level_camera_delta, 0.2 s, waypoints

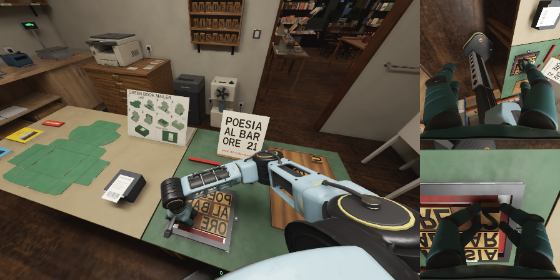R -106 614 182, 0 100 0, -97 0 25, 29, tips 19 -21 131, 19 24 131, -19 23 131, -19 -22 131. L -472 305 -89, 36 92 16, 28 -27 92, 112, tips 19 66 131, 19 -66 131, -19 -66 131, -19 66 131. Base. Camera 654, 0 70 72, 100 0 0

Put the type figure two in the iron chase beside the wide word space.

R502509505500500500485t500507498i500488497m500488497r500511497 L500500500 B500500500
